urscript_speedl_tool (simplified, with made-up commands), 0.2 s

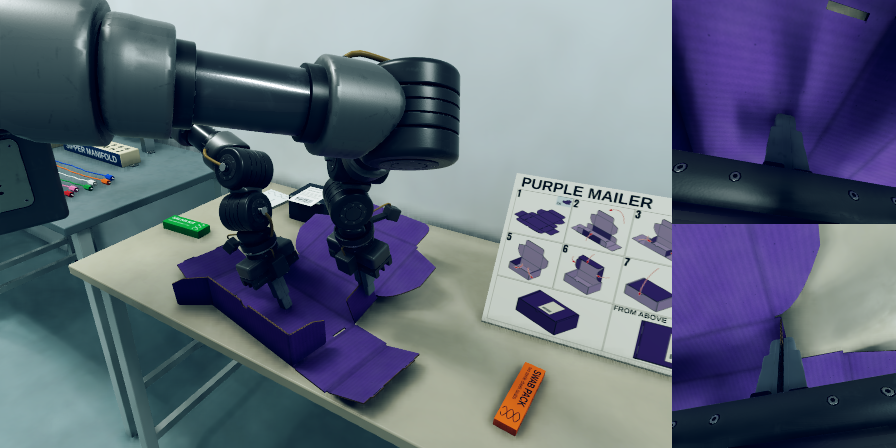R 70 493 714, 21 95 21, 73 -1 -68, 3. L -92 550 737, 32 95 -2, 67 -21 72, 0. Base. Camera 567, 1 45 89, 100 -2 0

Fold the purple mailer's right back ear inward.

right: speedl(in_tool([-0.067, 0.000, -0.041, -0.01, 0.59, 0.01]), a=5)
right: rq_move(246)
left: speedl(in_tool([0.000, 0.000, 0.000, 0.00, 0.00, 0.00]), a=5)
left: rq_move(254)
set_base([0.000, 0.000, 0.00])
